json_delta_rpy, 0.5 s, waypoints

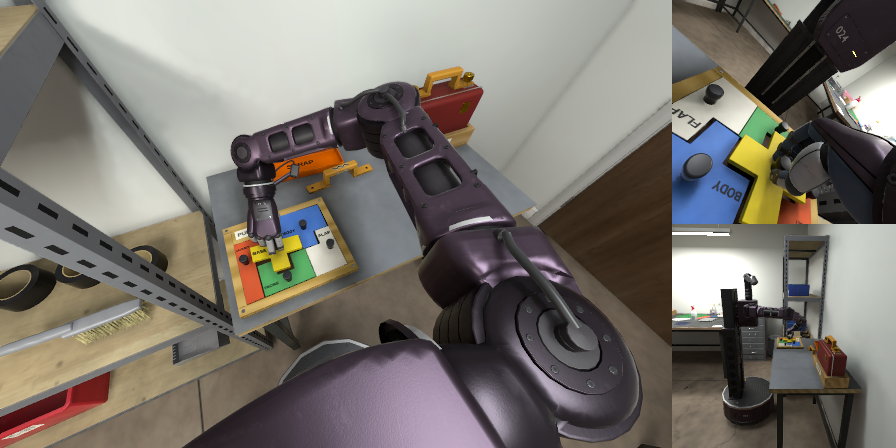R 409 -32 47, -5 10 -99, -97 23 8, 8, tips 12 29 104, 20 49 105, 4 49 104, -9 36 47, -18 35 43. Base. Head -27 56. Camera 114 -34 517, 49 -26 -83, -46 -89 0

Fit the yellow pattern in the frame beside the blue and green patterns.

{"arm": {"position": {"x": -1.8, "y": 0.8, "z": -3.3}, "rotation": {"roll": -0.1, "pitch": -0.3, "yaw": 2.7}, "grip": 0.00, "thumb": {"thumb_x": 0.4, "thumb_y": 10.1, "thumb_z": -3.1}, "index": {"index_x": -1.6, "index_y": -4.0, "index_z": -1.6}, "middle": {"middle_x": 0.0, "middle_y": -7.7, "middle_z": -3.8}, "ring": {"ring_x": -0.5, "ring_y": -0.5, "ring_z": -0.4}, "little": {"little_x": 0.3, "little_y": 0.0, "little_z": -0.1}}, "base": {"forward": 0.0, "left": 0.1, "turn_left": 0.0}}
